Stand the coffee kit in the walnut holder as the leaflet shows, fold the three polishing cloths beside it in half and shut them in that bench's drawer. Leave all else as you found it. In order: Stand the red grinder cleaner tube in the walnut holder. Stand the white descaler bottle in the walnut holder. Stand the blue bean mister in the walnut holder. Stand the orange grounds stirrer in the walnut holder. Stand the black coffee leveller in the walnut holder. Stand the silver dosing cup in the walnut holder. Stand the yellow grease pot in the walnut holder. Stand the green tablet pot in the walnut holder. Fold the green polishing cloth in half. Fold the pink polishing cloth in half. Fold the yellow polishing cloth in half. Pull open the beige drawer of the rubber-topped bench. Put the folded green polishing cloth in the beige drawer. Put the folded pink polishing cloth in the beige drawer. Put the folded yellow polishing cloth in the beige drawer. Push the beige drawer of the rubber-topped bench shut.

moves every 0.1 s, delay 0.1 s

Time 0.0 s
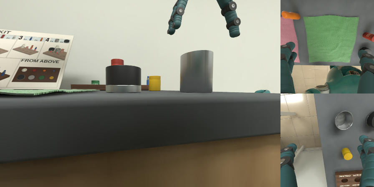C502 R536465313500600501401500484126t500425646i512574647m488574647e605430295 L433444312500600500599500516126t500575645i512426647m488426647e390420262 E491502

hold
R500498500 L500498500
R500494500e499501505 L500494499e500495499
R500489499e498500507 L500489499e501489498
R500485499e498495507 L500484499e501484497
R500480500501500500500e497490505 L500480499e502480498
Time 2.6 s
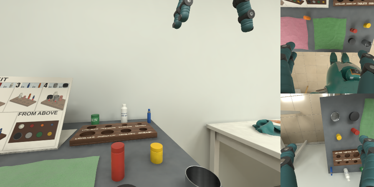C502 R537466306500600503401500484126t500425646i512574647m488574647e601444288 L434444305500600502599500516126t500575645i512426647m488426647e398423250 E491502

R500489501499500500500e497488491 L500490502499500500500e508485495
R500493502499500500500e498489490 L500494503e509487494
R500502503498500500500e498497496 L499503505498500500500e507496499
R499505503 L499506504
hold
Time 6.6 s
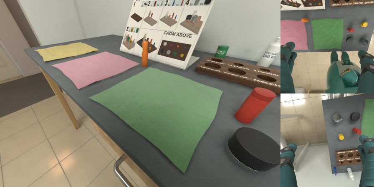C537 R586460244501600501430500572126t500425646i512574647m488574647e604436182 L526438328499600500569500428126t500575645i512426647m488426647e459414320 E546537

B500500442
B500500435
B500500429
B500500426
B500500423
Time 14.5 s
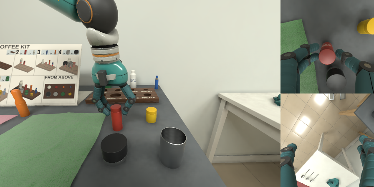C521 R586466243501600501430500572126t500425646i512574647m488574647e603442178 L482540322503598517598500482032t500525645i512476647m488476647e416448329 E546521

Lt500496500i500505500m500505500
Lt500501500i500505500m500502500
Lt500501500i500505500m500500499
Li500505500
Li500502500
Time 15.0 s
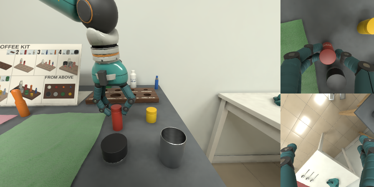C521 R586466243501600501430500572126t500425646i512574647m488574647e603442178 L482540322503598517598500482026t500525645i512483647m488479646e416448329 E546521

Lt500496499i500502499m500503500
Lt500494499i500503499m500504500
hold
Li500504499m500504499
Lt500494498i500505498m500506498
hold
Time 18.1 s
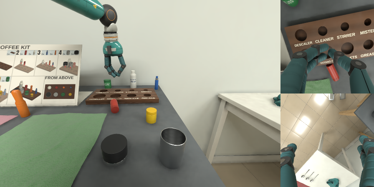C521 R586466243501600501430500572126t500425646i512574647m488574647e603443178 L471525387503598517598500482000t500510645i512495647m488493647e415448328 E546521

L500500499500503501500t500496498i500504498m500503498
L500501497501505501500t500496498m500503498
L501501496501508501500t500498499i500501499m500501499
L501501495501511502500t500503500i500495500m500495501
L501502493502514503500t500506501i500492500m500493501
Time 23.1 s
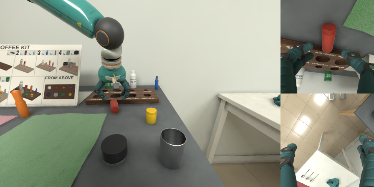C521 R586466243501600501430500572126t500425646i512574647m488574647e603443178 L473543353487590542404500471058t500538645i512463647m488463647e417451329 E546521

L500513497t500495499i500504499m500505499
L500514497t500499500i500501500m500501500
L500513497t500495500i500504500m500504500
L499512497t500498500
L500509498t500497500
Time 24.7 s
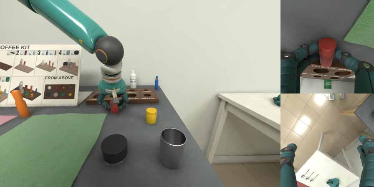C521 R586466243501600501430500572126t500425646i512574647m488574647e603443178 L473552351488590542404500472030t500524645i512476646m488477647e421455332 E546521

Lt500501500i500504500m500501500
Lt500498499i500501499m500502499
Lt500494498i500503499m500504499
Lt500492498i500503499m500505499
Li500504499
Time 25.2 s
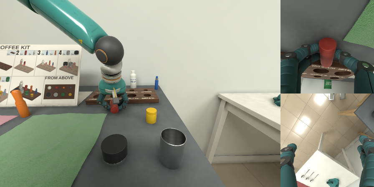C521 R586466243501600501430500572126t500425646i512574647m488574647e603443178 L473552351488590542404500472027t500522645i512478646m488478647e421454332 E546521

hold
Li500505499
hold
L500499500
L500496500
L500493500
L500491500
L500491500
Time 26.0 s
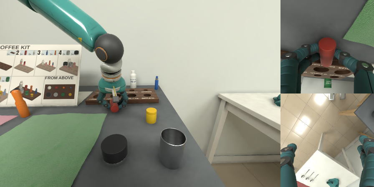C521 R586466243501600501430500572126t500425646i512574647m488574647e603443178 L473551351488590542404500472027t500522645i512478646m488478647e420454331 E546521

L500491500
L500493500
L500496500
hold
hold
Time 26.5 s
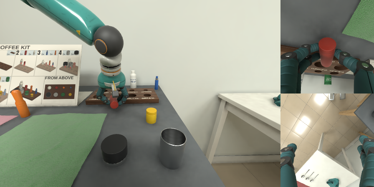C521 R586466243501600501430500572126t500425646i512574647m488574647e603443178 L473547351488590542404500472027t500522645i512478646m488478647e419452330 E546521

L500497500501498499500
L500493501501495498500
L500488503502493497500
L500484504503490496500
L500480505505487495500e497492497
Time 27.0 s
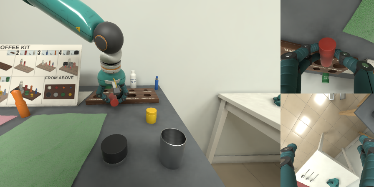C521 R586466243501600501430500572126t500425646i512574647m488574647e603443178 L473544352487589543406503466027t500522645i512478646m488478647e417452330 E546521

L500479506505486494500e496491496
L500480506506485493500
L500481507506484493500
L499490507505484493500
L500494509506484492500
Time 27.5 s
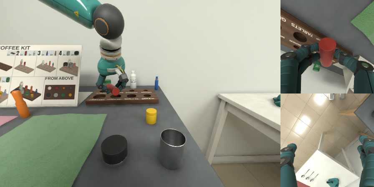C521 R586467243501600501430500572126t500425646i512574647m488574647e603443178 L473534355485587548419517443027t500522645i512478646m488478647e416449328 E546521

L499498509506484492500
L499499508506484492500
L500499508506485492500
L500500508506485492500
L500500509506485492500
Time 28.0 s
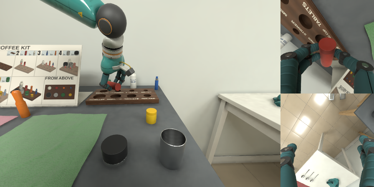C521 R586467243501600501430500572126t500425646i512574647m488574647e603443178 L473532360483584552444535425027t500522645i512478646m488478647e416449328 E546521

L500500509507485491500
L500499508507485491500
L499499508506485491500
L499499509506486491500
L499500508507486491500
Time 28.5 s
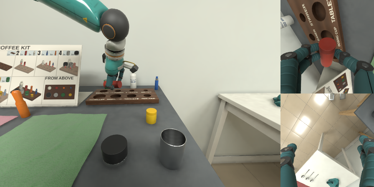C521 R586467243501600501430500572126t500425646i512574647m488574647e603443178 L473532364480580556474551418027t500522645i512478646m488478647e417451329 E546521

L500500508507486491500e505500502
L500500508507486491500e505499502
L500499508507486490500
L500499509507486490500
L499500509507486490500
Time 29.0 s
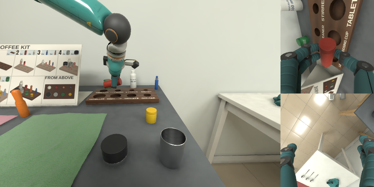C521 R586466243501600501430500572126t500425646i512574647m488574647e603443178 L472531369478576561505563423027t500522645i512478646m488478647e419451330 E546521

L499500508507486490500
L500499508507486490500
L500499508507487490500
L500500509507487490500
L499500509507487490500m500506498
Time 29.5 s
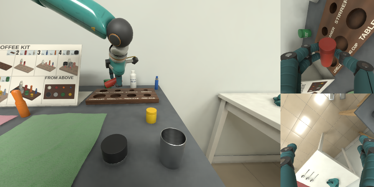C521 R586466243501600501430500572126t500425646i512574647m488574647e603443178 L472531374476572564537568437027t500522645i512478646m488478647e421453331 E546521

L500500508508487489500
L500499508508487489500
L499499508508487489500
L499500509508487489500
L500500509507488489500
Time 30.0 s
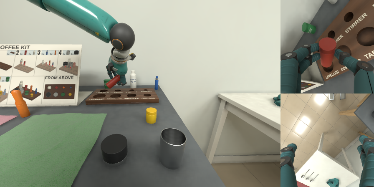C521 R586466243501600501430500572126t500425646i512574647m488574647e603443178 L472531379473568568564566459027t500522645i512478646m488479647e422455332 E546521

L500500508507488489500
L499500508508488489500
L500499508509488489500
L500499508508488489500e506501502
L499500509508489489500
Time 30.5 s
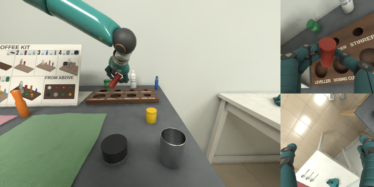C521 R586466243501600501430500572126t500425646i512574647m488574647e603443178 L472530383471564571583554486027t500522645i512478646m488479647e424457333 E546521

L499500509509489488500
L499499508509489488500
L500499508508489488500
L500500509508489488500
L500501509508489488500
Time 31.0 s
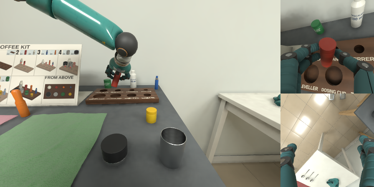C521 R586466243501600501430500572126t500425646i512574647m488574647e603442178 L471530388469559574593535512027t500522645i512478646m488479647e425458334 E546521

L499501509508490489500
L499504508507492491500
L499507508506493492500
L499508509505494493500
L498508508504495494500
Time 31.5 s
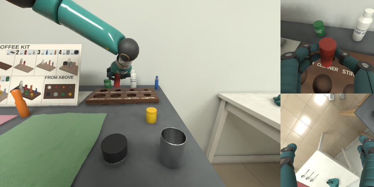C521 R586466243501600501430500572126t500425646i512574647m488574647e603443178 L471532393466555576594514532027t500522645i512478646m488479647e427462335 E546521

L498509507504495495500
L499509508504496495500
L499507506503497496500
L499505505502497497500
hold
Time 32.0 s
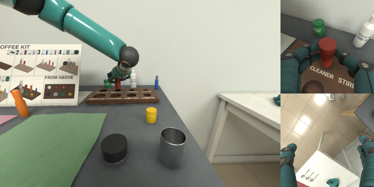C521 R586466243501600501430500572126t500425646i512574647m488574647e603442178 L470536397465553577591502540027t500522645i512478646m488479647e429465335 E546521

L500501500501500499500
hold
L499500500500500500500
hold
L500501500501499501500
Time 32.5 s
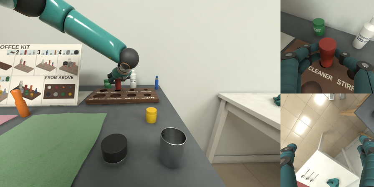C521 R586466243501600501430500572126t500425646i512574647m488574647e603442178 L470537398465553577591500542027t500522645i512478646m488479647e429466336 E546521

L500502499502499502500
L500503499502499502500
L499502499502499501500
L499502499503499501500
L500502499503499502500
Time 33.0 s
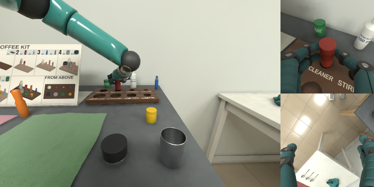C521 R586466243501600501430500572126t500425646i512574647m488574647e603443178 L469538398462550578590501543027t500522645i512478646m488479647e431468336 E546521

L500502499502499502500
L500501500502500501500
L500501500501500501500
hold
hold
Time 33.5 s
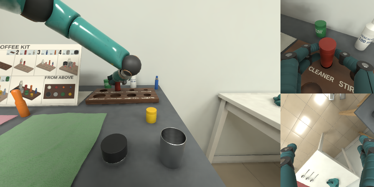C521 R586466243501600501430500572126t500425646i512574647m488574647e603443178 L469538397460546580590501544027t500522645i512478646m488479647e433469336 E546521

hold
L500502500
L500505500
L500507500
L500507500
L500506500
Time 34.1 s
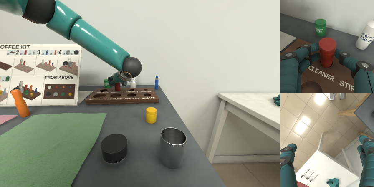C521 R586466243501600501430500572126t500425646i512574647m488574647e603443178 L469540397460546579590502544027t500522645i512478646m488479647e433470336 E546521

L500506500
hold
hold
hold
Lt500497499i500502499m500502499
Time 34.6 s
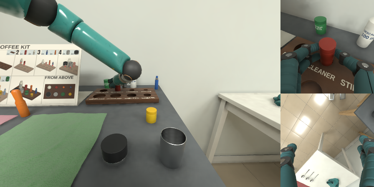C521 R586466243501600501430500572126t500425646i512574647m488574647e603443178 L469542397460546579590502544027t500522645i512478646m488479647e434472336 E546521

Lt500501500i500501500m500501500
Lt500502500i500499500m500499500
Lt500503500i500497500m500497500
Lt500503500i500496500m500496500
Lt500507500i500492500m500492500
L500500500t500511500i500490500m500489500
Lt500509500
hold
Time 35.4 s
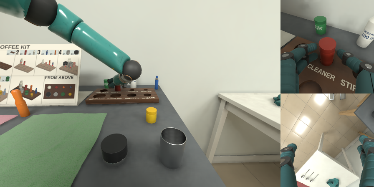C521 R586466243501600501430500572126t500425646i512574647m488574647e603443178 L469543397460546579590502544044t500531646i512470647m488470647e434472336 E546521

hold
hold
hold
L501495498t500501500i500499500m500499500
L501488497t500502500i500498500m500498500
L502481495e497487499
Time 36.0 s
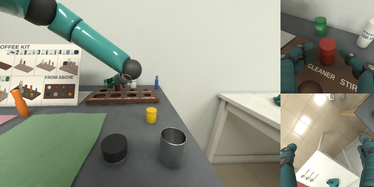C521 R586466243501600501430500572126t500425646i512574647m488574647e603443178 L470541397460546579590502544054t500536646i512465647m488465647e434471336 E546521

L503476495t500503500i500497500m500497500
L509473498500502500500i500497500
L514474505500505500500t500504500i500496500m500496500
L523483518500510499500
L529496530500514499500t500504500i500496500m500496500
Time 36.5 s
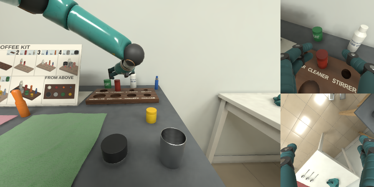C521 R586466243501600501430500572126t500425646i512574647m488574647e603443178 L475528397465546582592501539062t500540646i512461646m488461647e432464336 E546521

L532503535500515500500
L531505535500515500500i500497500m500497500
L524511529499512499500
L515518523499508499500t500501500m500499500
L508522515500505500500e512511501
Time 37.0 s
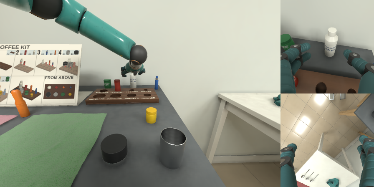C521 R586466243501600501430500572126t500425646i512574647m488574647e603443178 L490532414485547587599500516069t500543646i512457646m488457647e438467337 E546521

L502522509
L500516505
L499512503
L499506502
hold
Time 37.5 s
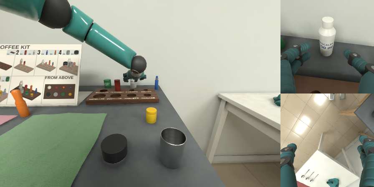C521 R586466243501600501430500572126t500425646i512574647m488574647e603443178 L491540418488547587599500513070t500544646i512457646m488457647e442473337 E546521

hold
hold
L499499505499500500500t500497500i500502500m500502500
L498498510498500499500t500494500i500504500m500504500
L498497514498500499500t500499500i500501500m500501500
L498497515498500500500t500496500i500504500m500504500
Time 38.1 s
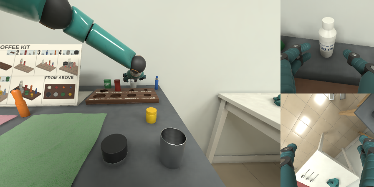C521 R586466243501600501430500572126t500425646i512574647m488574647e603443178 L491540421488548587599500513066t500541646i512459646m488459647e443473337 E546521

L498497516497500500500t500499500i500501500m500501500
L497497516497500500500t500495500i500504500m500504500
L497497513498500499500t500499500i500501500m500501500
L498498510498500499500t500495500i500504500m500504500
Lt500501500i500501500m500501500
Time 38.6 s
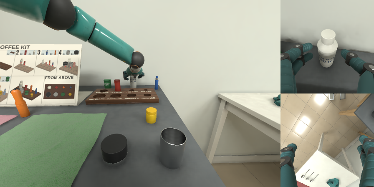C521 R586466243501600501430500572126t500425646i512574647m488574647e603443178 L489539429488552585599500514058t500537646i512462647m488462647e445474337 E546521

hold
L500500500
hold
Lt500496500i500504500m500504500
Lt500495500i500505500m500505500
Lt500495500i500505500m500505500
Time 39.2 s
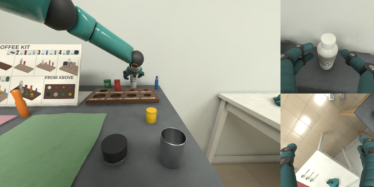C521 R586466243501600501430500572126t500425646i512574647m488574647e603443178 L489539430489553584599500514056t500537646i512464647m488464647e445474337 E546521

Lt500495500i500505500m500505500
Lt500495500i500505500m500505500
Lt500495500i500505500m500505500
Lt500494500i500505500m500505500
Lt500494500i500505500m500505500
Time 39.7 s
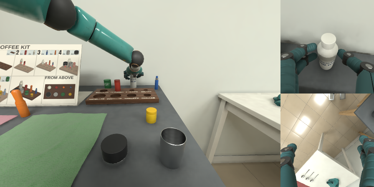C521 R586466243501600501430500572126t500425646i512574647m488574647e603443178 L489539430489553584599500514041t500529646i512471647m488471647e445474337 E546521

Lt500499500i500501500m500505500
Lt500497499i500502499m500502499
Lt500493498i500505499m500504499
Lt500489497i500507498m500506498
hold
Li500508498m500507498
hold
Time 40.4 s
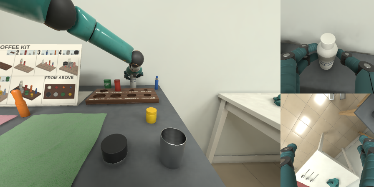C521 R586466243501600501430500572126t500425646i512574647m488574647e603443178 L489539430489553584599500514035t500526646i512474646m488474647e445474337 E546521

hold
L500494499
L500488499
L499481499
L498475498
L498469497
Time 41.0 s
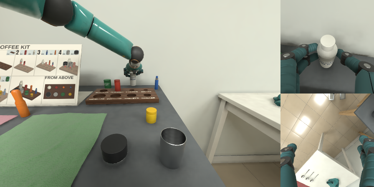C521 R586466243501600501430500572126t500425646i512574647m488574647e603443178 L489533430489553584599500514035t500526646i512474646m488475646e444471337 E546521

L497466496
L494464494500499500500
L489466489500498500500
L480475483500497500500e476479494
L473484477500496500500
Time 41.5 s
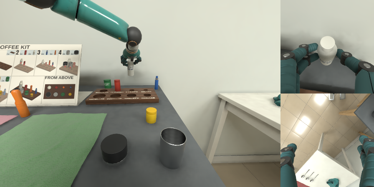C521 R586466243500600501430500572126t500425646i512574647m488574647e603443178 L485515425487553584599500515034t500526646i512474646m488476646e436461336 E546521

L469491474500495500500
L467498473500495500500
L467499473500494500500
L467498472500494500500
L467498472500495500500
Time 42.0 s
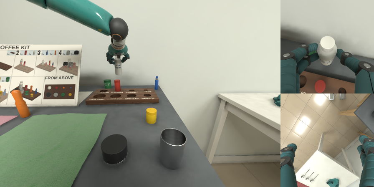C521 R586467243500600501430500572126t500425646i512574647m488574647e603443178 L467512411480553582597499524034t500526646i512474646m488476646e419455331 E546521

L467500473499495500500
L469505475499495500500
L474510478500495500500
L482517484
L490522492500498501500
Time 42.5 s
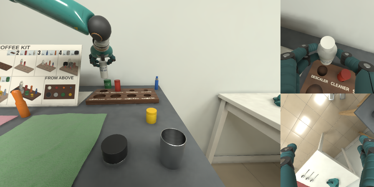C521 R586466243501600501430500572126t500425646i512574647m488574647e603443178 L451515397473553580595499533034t500526646i512474646m488476646e405452324 E546521

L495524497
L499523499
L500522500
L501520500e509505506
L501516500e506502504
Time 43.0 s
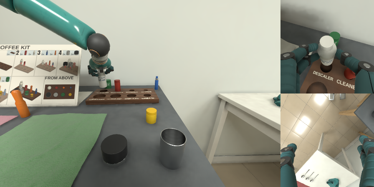C521 R586466243501600501430500572126t500425646i512574647m488574647e603443178 L449527396471553580594500534033t500525645i512474646m488477646e407456326 E546521

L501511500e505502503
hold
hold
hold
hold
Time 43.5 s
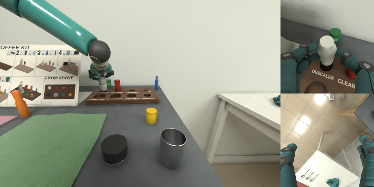C521 R586467243501600501430500572126t500425646i512574647m488574647e603443178 L449531396471553580594500534033t500525645i512474646m488477646e409457327 E546521

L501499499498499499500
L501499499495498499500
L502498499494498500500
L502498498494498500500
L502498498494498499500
